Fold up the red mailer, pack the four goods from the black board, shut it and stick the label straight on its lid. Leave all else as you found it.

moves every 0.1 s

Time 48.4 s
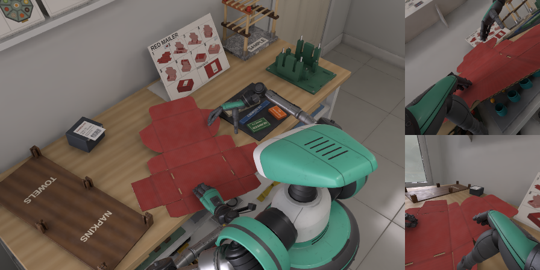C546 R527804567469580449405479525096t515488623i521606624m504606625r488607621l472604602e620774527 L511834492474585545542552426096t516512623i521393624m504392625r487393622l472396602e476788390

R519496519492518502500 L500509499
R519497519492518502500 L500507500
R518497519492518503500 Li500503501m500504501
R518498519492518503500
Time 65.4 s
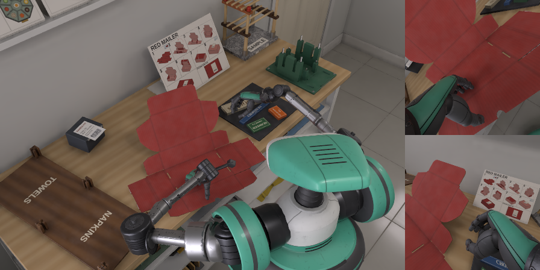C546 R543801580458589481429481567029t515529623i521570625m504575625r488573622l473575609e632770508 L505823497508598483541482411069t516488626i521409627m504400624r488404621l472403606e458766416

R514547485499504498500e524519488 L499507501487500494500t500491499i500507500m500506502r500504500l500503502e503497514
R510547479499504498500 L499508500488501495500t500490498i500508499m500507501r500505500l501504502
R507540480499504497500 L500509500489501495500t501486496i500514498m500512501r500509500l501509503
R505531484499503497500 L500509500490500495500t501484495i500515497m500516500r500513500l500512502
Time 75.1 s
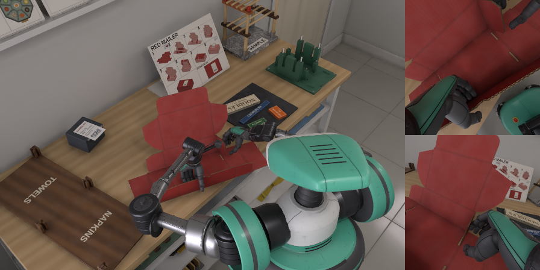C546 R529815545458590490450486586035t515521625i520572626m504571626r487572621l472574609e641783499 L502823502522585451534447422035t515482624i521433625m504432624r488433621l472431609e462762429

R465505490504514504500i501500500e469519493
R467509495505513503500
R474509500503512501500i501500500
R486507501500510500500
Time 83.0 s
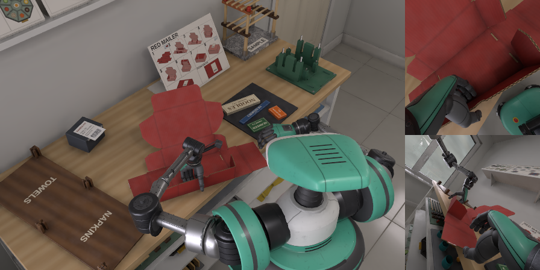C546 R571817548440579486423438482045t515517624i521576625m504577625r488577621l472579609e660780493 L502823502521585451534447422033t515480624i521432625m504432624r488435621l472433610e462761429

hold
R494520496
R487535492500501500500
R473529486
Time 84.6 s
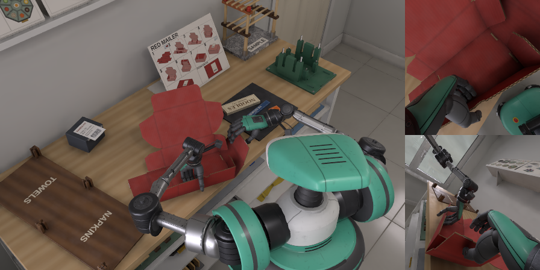C546 R539792533448585488417447481046t515516624i521576625m504577625r488577621l472579609e652774501 L502823502521585451534447422033t515480624i521432625m504432624r488435621l472433610e462761429

R523514510499500504500
R535525515498501506500
R533528515497501507500t501499500i500503500m500503500r500503500l500503500
R530527516493505505500t501492500i500509500m500508500r500508500l500509500e513508487
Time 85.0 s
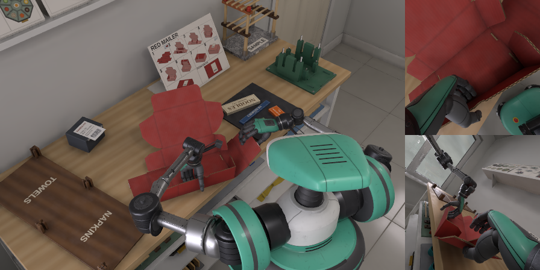C546 R552802539441580486422440484047t516517625i521578625m504578625r488579621l472581609e657778496 L502823502521585451534447422033t515480624i521432625m504432624r488435621l472433610e462761429

R527523518488510503500t500484500i500514500m500514500r500514500l501510500e512504490
R519514521485512503500t499481500i500517500m500517500r500516500l501512498
R509506522485512503500t499481499i500518500m500518500r500516500l500512496
R503501523485512502500t500486499i500511500m500514500r500514500l500510496
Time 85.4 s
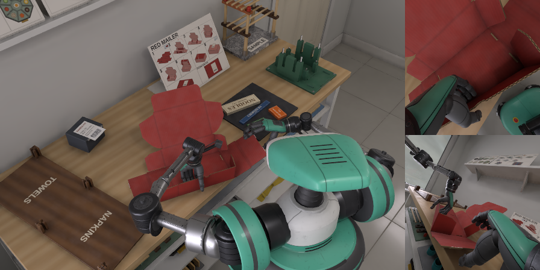C546 R558807547435574481424436510090t515495624i521600626m504599626r488598622l473595607e660780493 L502823502521585451534447422033t515480624i521432625m504432624r488435621l472433610e462761429

R501501524485513502500t500492499
R499500523485513502500i500502500l499506497
R496501520485513502500
R495502519485513503500
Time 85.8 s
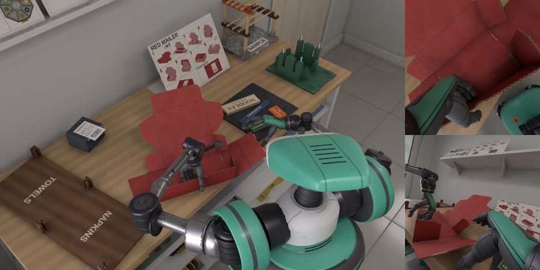C546 R557807556429567477431439538096t515490624i521602625m504604625r488604622l472602603e657781494 L502823502521585451534447422033t515480624i521432625m504432624r488435621l472433610e462761429

R494502519486513503500i500501500
R495502520486513502500
R496503519485513502500
R496504519485513503500
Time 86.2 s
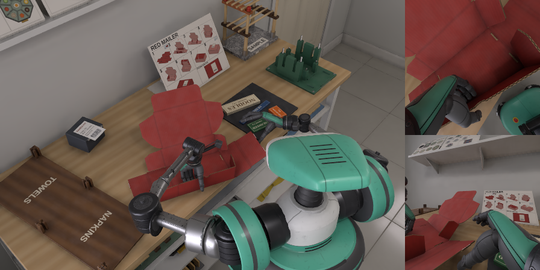C546 R555807564422559477442447562096t515490624i521604625m504604625r488604622l472603603e655782494 L502823502521585451534447422033t515480624i521432625m504432624r488435621l472433610e462761429

R496505518485513503500
R493506517485513502500
R490506515486513502500
R488506513486513503500
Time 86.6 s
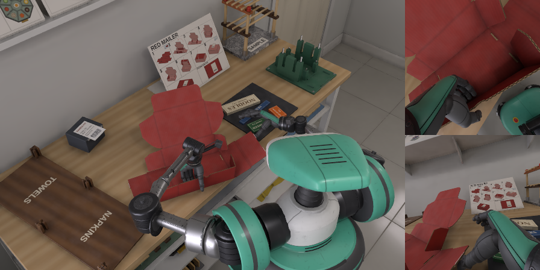C546 R552809571416551480457461582096t515490624i521604625m504604625r488604622l472603603e652783495 L502823502521585451534447422033t515480624i521432625m504432624r488435621l472433610e462761429

R487507511485512502500
R488504507485508499500
R489499503485505496500
R490497500485503495500
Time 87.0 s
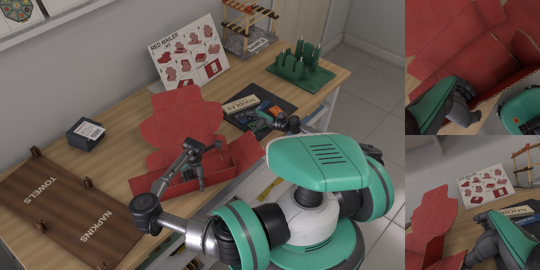C546 R547810573415548478466481592096t515489624i521604625m504604625r488604622l472603603e651779499 L502823502521585451534447422033t515480624i521432625m504432624r488435621l472433610e462761429

R490497499485502495500
R491497500485502495500
R491497500485502495500
R495499501490502496500
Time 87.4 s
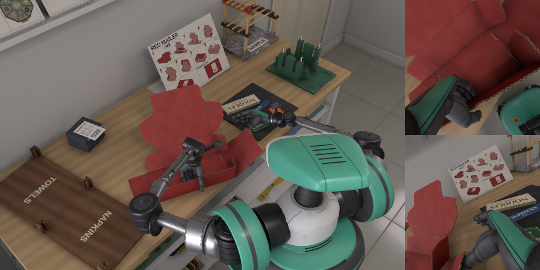C546 R544809572417548470468503595096t514489623i521604625m504604625r488604622l472603603e649769504 L502823502521585451534447422033t515480624i521432625m504432624r488435621l472433610e462761429

R498500501t501500500
hold
hold
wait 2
R499499500
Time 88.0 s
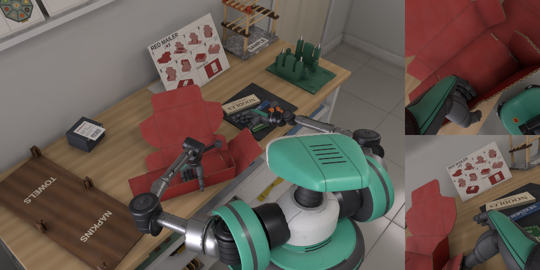C546 R544809573418549470469505595096t515489623i521604625m504604625r488604622l472603603e649767505 L502823502521585451534447422033t515480624i521432625m504432624r488435621l472433610e462761429

Rt501501500
hold
hold
R490497499493500500500t501500500i500501500m500501500r500501500l500501499
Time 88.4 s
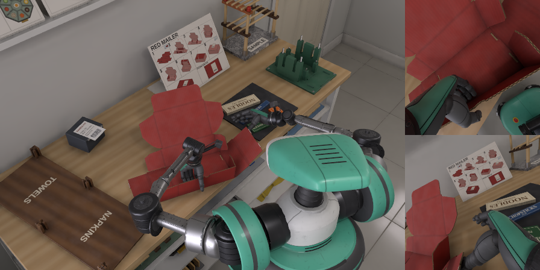C546 R543809572418548470469506595096t515490623i521604625m504604625r488604622l472603603e649767505 L502823502521585451534447422033t515480624i521432625m504432624r488435621l472433610e462761429

R480494497486500499500l500501500
R474491497483500499500
R475492496483500498500t502500500
R474493493486501498500t502499499i500502499m500502500r500502500l500502499
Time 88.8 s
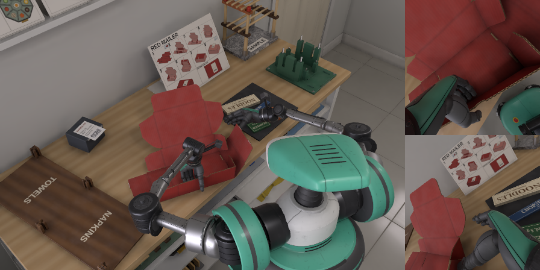C546 R533805570419541459469528591096t515489623i521604625m504605625r488605622l472603603e641763509 L502823502521585451534447422033t515480624i521432625m504432624r488435621l472433610e462761429

R472494491489501497500e480485508
R471495489492502497500r500501500
R473495488495503497500t502502501
R482497486499505498500t504505502
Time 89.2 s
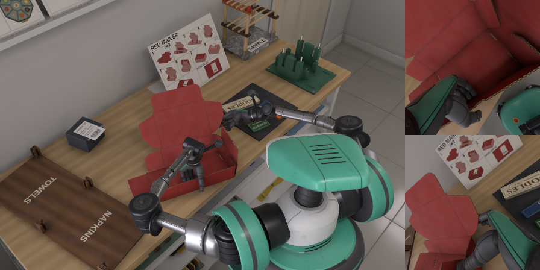C546 R522803565419540458473539588096t516489623i521602625m504607626r488607622l472605602e633757512 L502823502521585451534447422033t515480624i521432625m504432624r488435621l472433610e462761430

R492497483504505499500t502507502i500503499m500498500r500498500l500498501
R501496479509504501500t501504501i501505499m500499500r500499500l500499500
R504494475511502503500i501504499m500498500r500499500l500499501e510459502
R502495473510500504500t499499500i501503499e496444501
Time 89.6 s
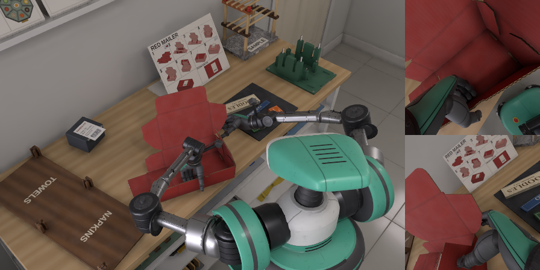C546 R523802557415542467477527594096t518495624i521606624m504605625r488606622l472604603e638746513 L502823502521585451534447423033t515480624i521432625m504432624r488435621l472433610e462761430

R504495479509500503500e484440499
R505496482508500502500t498502501i500498501m500497500r500497500l500498501
R508497481507502501500t498498499i500499500m500501500r500501500l500501500e486463495 Le501502501
R509499472506504500500t498501500i500497501m500499500r500499500l500499501e498476495 Le501502500
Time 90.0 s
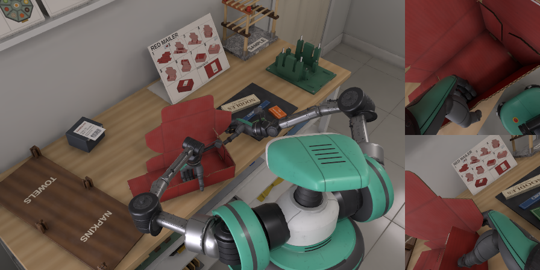C546 R525800548414542473478516596094t516495624i521605624m504604625r488605622l472603603e632726512 L502823502521585451534447423033t515480624i521432625m504432624r488435621l472433610e462761430

R508501472505505500500t499500499i500497501r500499500e505487496
R504502481504505499500t499501500i500496501m500497499r500496500l500498501e502497499
R498503489505506500500t499499499i500498501m500501500r499500500l500501500e496499500
R493503493508509501500t499499500i500498501m500497500r500498500l500499501e487503502
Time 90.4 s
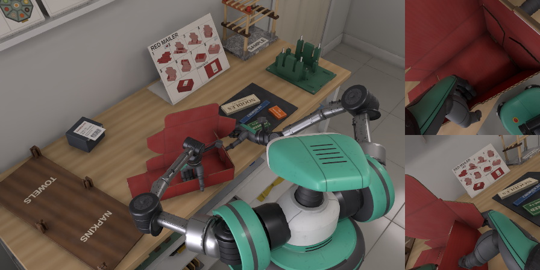C546 R527800542411543484487510599093t516496624i521603625m504603625r487603622l472602603e633722511 L502823502521585451534447422033t514480624i521432624m504432624r488435621l472433610e462761429

R493511493512511502500t500497499i500501499m500503500r500504500l500502499e485513506
R492509494515510504500t498500501i499500500m500498500r500501500l500499500e489523506
R493513493516509505500t498500500i500501500m500504500r500503500l500503499e493536507
R494513494517507506500t496500499i500504498m500503500r500502500e495541506
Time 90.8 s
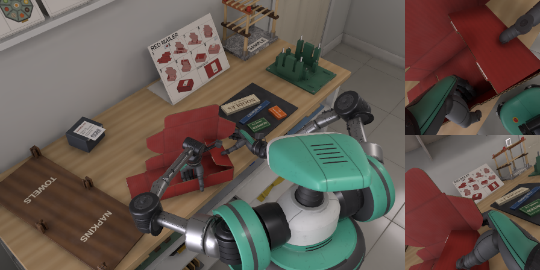C546 R525803541408538504500490599096t519492624i521603625m504604625r487605622l472602603e630730513 L502823502522585451534447422033t515480624i521432625m504432625r488435621l472433610e463760429

R496513495513505504500t495500499l500502499e496534504
Ri500503499
Rt493500500i500504499
Ri500505498l500501500
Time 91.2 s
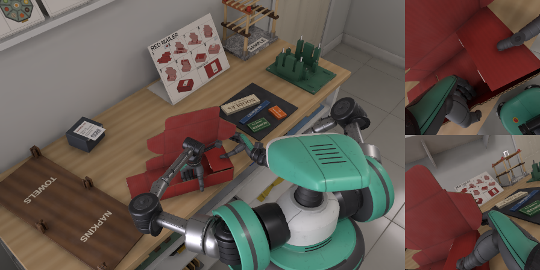C546 R525805540407535510503482598096t518492623i521606624m504606625r488607622l472604602e629738514 L502823502522585451534447422033t515480624i521432625m504432624r488435621l472433610e462761429

Rt493501500
hold
hold
Rt494501499
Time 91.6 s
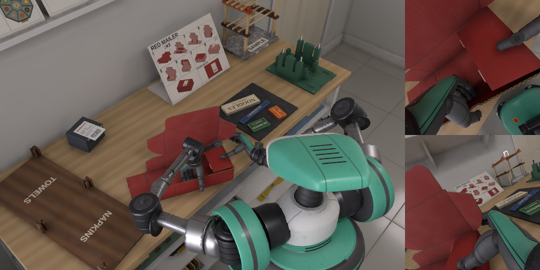C546 R525805540407535510503482598096t516492623i521606624m504606625r488607622l473603603e629738514 L502823502522585451534447422033t515480624i521432625m504432624r488435621l472433610e462761429

hold
Rt494501499i501503499
hold
Ri501502499
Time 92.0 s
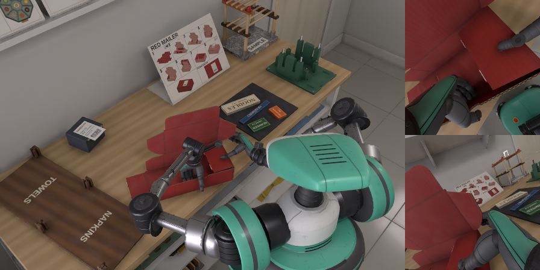C546 R525805540407535510503482598096t515492623i521608623m504606625r488607622l473603603e629739514 L502823502522585451534447422033t515480624i521432625m504432624r488435621l472433610e462761429

hold
hold
Rt496501500i500499500
Ri500498501
hold
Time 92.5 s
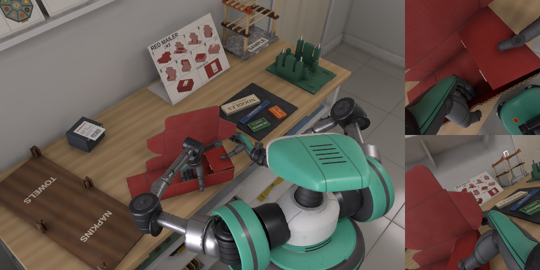C546 R525805540407535510503482598096t515492623i521608623m504606625r488607622l473603603e629739514 L502823502522585451534447422033t515480624i521432625m504432624r488435621l472433610e462761429

Rt497500500i500498501
hold
Ri500498501
Ri500498501
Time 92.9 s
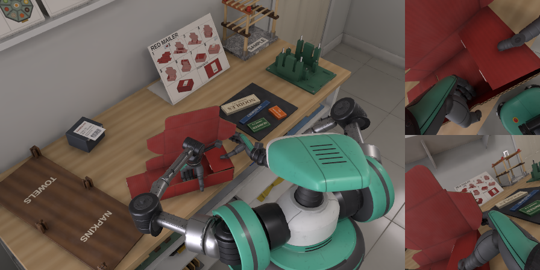C546 R525805540407535510503482598096t515492623i521607624m504606625r488607622l473603603e629738514 L502823502521585451534447422033t515480624i521432625m504432624r488435621l472433610e462761429

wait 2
Rt497500500
hold
Rt498500500
hold
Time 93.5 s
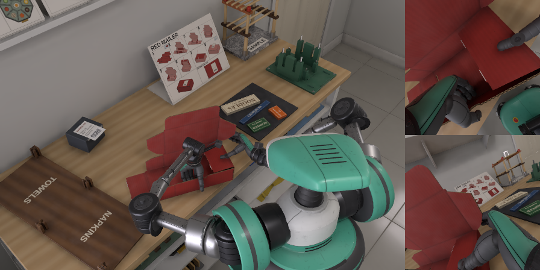C546 R525805540407535510503482598096t515492623i521605624m504606625r488607622l473603603e629738514 L502823502521585451534447422033t515480624i521432625m504432624r488435621l472433610e462761429

hold
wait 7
Rt498500500
Ri501500500
hold
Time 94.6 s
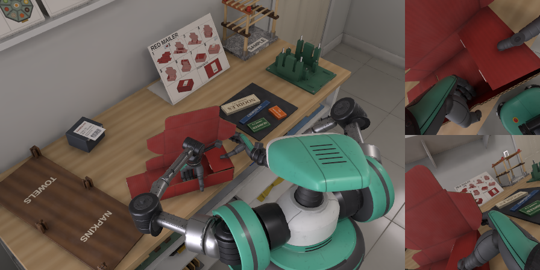C546 R525805540407535510503482598096t516492623i521605624m504606625r488607622l473603603e629738514 L502823502522585451534447422033t515480624i521432625m504432624r488435621l472433610e462761429

hold
Ri500501500
hold
hold
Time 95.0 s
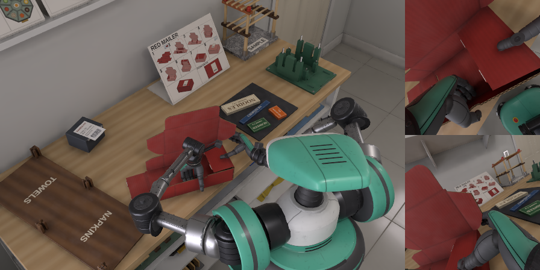C546 R525805540407535510503482598096t516492623i522606624m504606625r488607622l473603603e629738514 L502823502522585451534447422033t515480624i521432625m504432624r488435621l472433610e462761429

Ri499500500
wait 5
Ri500498500
Rt497500500
hold
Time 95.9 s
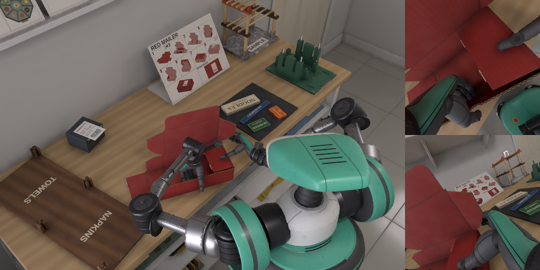C546 R525805540407535510503482598096t516492623i521605624m504606625r488607622l473603603e629739514 L502823502522585451534447422033t515480624i521432625m504432624r488435621l472433610e462761429

hold
Ri501498501
Ri501496502
Ri501495502
Ri500496501
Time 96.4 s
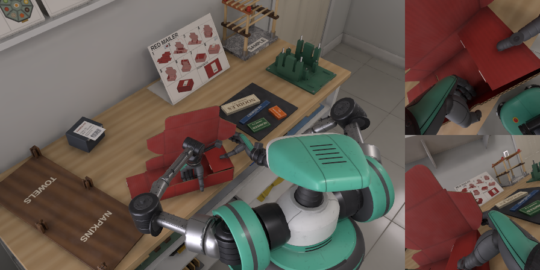C546 R525805540407535510503482598096t516492624i521603625m504606625r488607622l473603603e629739514 L502823502522585451534447422033t515480624i521432625m504432624r488435621l472433610e462761429

Rt497501500
hold
Rt496500500i500499500
Ri500498501
Ri500497501
Rt496500499i500497501
Ri500497500
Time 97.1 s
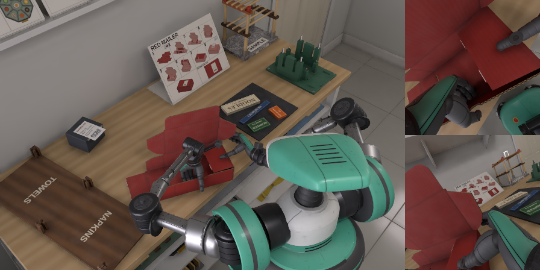C546 R525805540407535510503482598095t516493624i521599626m504606625r488607622l473603603e629739514 L502823502522585451534447422033t515480624i521432625m504432624r488435621l472433610e462761429

Ri500497501 L500504498500501500500
Ri499497501 L500500499505501502500i500497501m500497501r500498500l500498500
Ri499496501 L499495501512501504500t501500500i500495501m500495501r500493500l500494500
Ri500499500 L499490502516501506500t500501500i500495500m500495500r500491500l500491500
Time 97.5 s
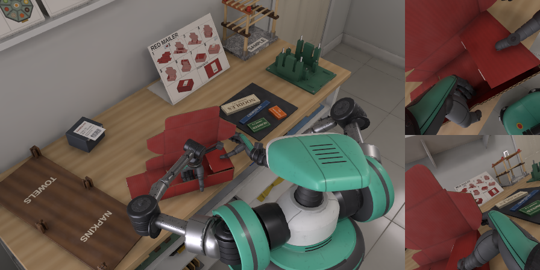C546 R525805540407535510503482598094t516492623i520596627m504606625r488607622l473603603e629739514 L502822502518589459534455418035t515479624i521429625m504429625r488433621l472431610e461761426

L499488502517501506500t500501500i500497500r500492500
Ri500502499 L501489501518500505500t500502500i500497500m500497500r500494500l500494500
Ri500501500 L502491501518499504500t500502500
Ri500501500 L502492501518498503500t500503500i500496500m500497500r500497500l500496500
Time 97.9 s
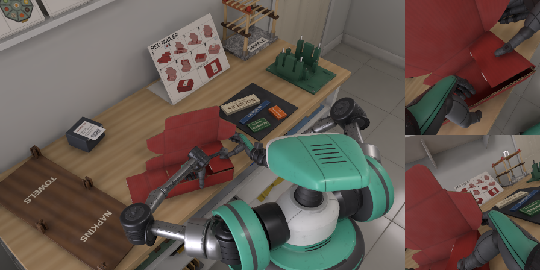C546 R525805540407535510503482598095t516492623i520597626m504606625r488607622l473603603e629739514 L502818504511598484537480409041t515481624i521425625m504425625r488424621l472422610e457760418

L503492500518498502500i500498500l500498500
Rt495501500i500498500 L503492500519498502500t500504500i500496500m500496500r500497500l500497500
Ri500499500 L504493500519498502500t500502500i500498500m500498500
Ri500498500 L506494501518497501500t500504500i500496500m500496500r500496500l500496500e497503486
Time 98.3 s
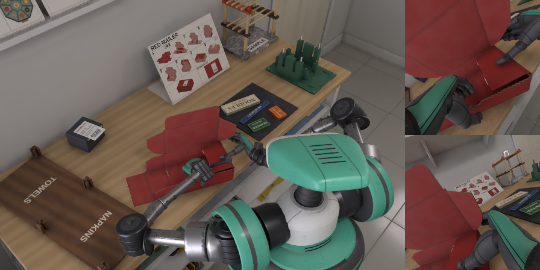C546 R525805540407535510503482598094t516492623i520597626m504606625r488607622l473603603e629739514 L503815505508599511540507409048t515484624i521422625m504422625r488421621l472419610e455762410

Ri501500500 L509494501518497501500t500502500i500498500m500498500r500498500l500498499
L512494503518497501500t500506500i499495500m500495500r500495500l501495499
L515494504518497500500t500502500i499498500m500498500r500498500l501498500
Ri500499501 L516495505519496500500t500507500i500494500m500494500r500494500l501496500
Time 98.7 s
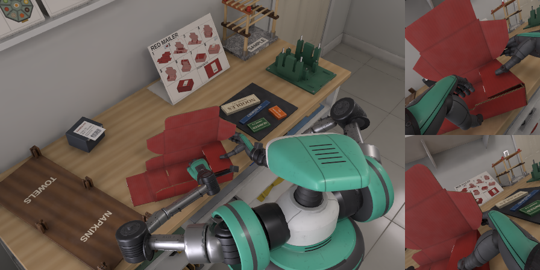C546 R524805540407535510503482598094t516492623i521597626m504606625r488607622l473603603e629739514 L508812507507593536544530415056t515489624i521417625m504418625r488417621l473414609e456765407

L516495505518497499500t500502500i500498500m500498500r500498500l500499500
Ri500498501 L519496507515500497500t500507500i500493500m500493500r500493500l500497500
Ri500498500 L520497509512503496500t500502500i500498500m500498500r500498500
Ri500499500 L520499510510504495500t501507500i500493500m500493500r500493500l500494499e506510507
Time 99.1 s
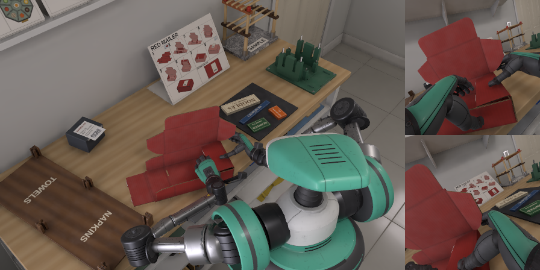C546 R524805540407535510503482598094t515492623i521597627m504606625r488607622l473603603e629739514 L515809511510582556546546424067t514494624i521412625m504412625r488411621l473411609e459772408

Ri500501499 L519500510508503494500t501502500i500499500m500498500r500499500l500498499e506509508
Ri500501500 L512501511505501496500r500499500
L505502510502499498500t500499500
Rt496500500i500499501 L501502506500498499500l499497499
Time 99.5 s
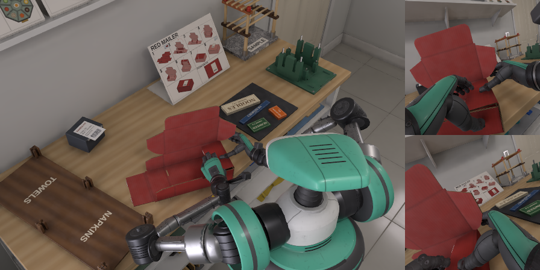C546 R524805540407535510503482598095t515493623i521598626m504606625r488607622l473603603e629739514 L521809515515577562548549427073t515498624i521411625m504410625r488410621l473412609e461775412

Ri500500499
Lt501496500
Ri500501499
Ri500504498 Lt501495500
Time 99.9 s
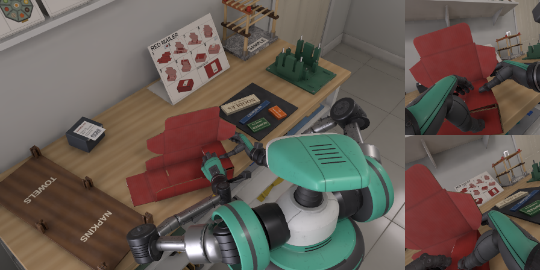C546 R524805540407535510503482598093t515493624i521596627m504606625r488607622l473603603e629739514 L521810516515577562549549427073t514499624i521411625m504410625r488410621l473410609e461776412

Ri500507497 Lt501495501
Rt497500499i500508497 Lt501494501
Ri500509497 Lt502494501
Ri501509497
Ri501508497 Lt502494501
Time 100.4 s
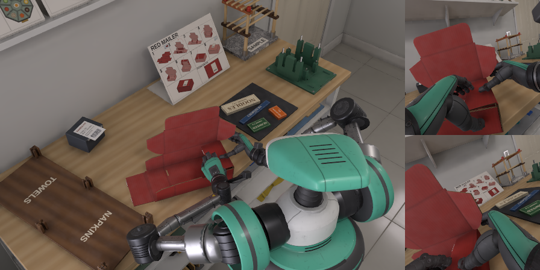C546 R524805540407535510503482598096t516494623i520603625m504606625r488607622l473603603e629739514 L521810516515577562549549427072t515497624i521411625m504410625r488410621l473410609e461776412

Ri501506497
hold
hold
hold
Lt502495500
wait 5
Ri501503499
hold
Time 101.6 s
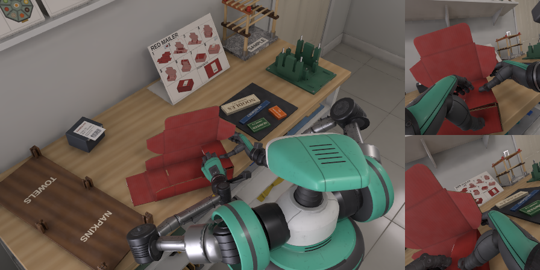C546 R524805540407536510503482598096t516494623i521607624m504606625r488607622l473603603e629739514 L521810516515577562549549427070t515496625i521411625m504410625r488410621l473410609e461776412

hold
L500500501t501495500
Ri500499501
Ri500498501
Ri500497501
Lt502496500
Ri500497501
Rt497498500 Lt502497500
hold
